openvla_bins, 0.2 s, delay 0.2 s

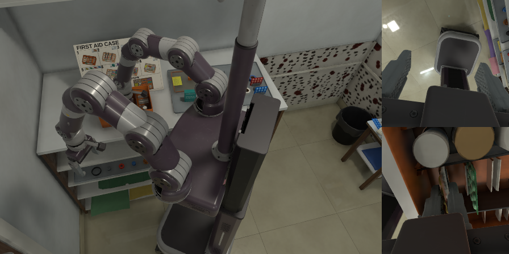R -310 -76 1446, -2 61 79, -23 -78 59, 12. L -394 134 1089, -2 61 79, 36 -74 57, 94. Base. Camera 1168, 2 -61 -80

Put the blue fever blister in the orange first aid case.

128 116 112 128 128 128 33 128 128 128 128 128 128 255 128 128 128
